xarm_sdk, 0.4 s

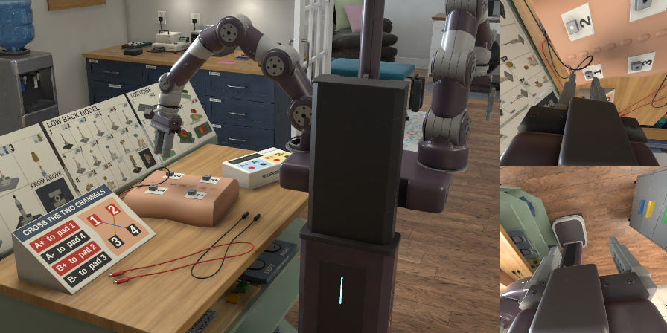R 344 -227 1124, 0 0 -100, 0 -100 0, 94. L 14 661 983, -13 13 -98, -36 -93 -8, 30. Base. Camera -1510 -311 1600, 86 37 -35, 40 -92 0
right.set_servo_cartesian([344.0, -226.8, 1124.1, 180.0, 0.1, 0.0])
right.set_gripper_position(850)
left.set_servo_cartesian([14.3, 661.4, 983.4, -175.6, 9.6, -20.3])
left.set_gripper_position(271)
base.move(0.0, 0.0, 0.0)

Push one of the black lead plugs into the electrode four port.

right.set_servo_cartesian([343.9, -227.2, 1124.1, 180.0, 0.1, 0.0])
left.set_servo_cartesian([1.1, 648.8, 947.5, -179.4, 10.2, -27.1])
base.move(0.1, 0.1, 0.0)
